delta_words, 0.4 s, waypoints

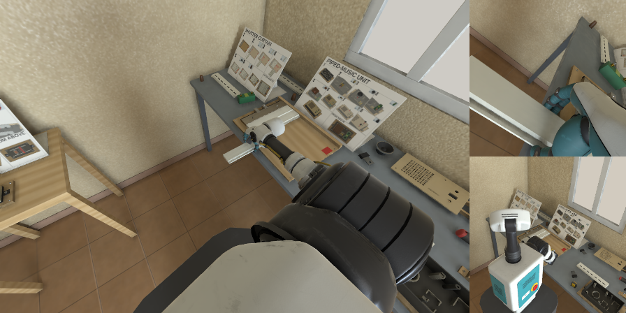R 82 735 599, 1 100 -2, -56 2 83, 53, tips 15 13 124, 23 81 126, 6 81 125, -10 43 56, -22 42 51. Base. Head -42 54. Camera 1542, 0 81 58, 100 0 0

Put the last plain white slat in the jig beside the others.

R right 34 up 2 away 24 tipaway 1 close 14t501523496i499488499m499488497r500500500l501498501 B500500500
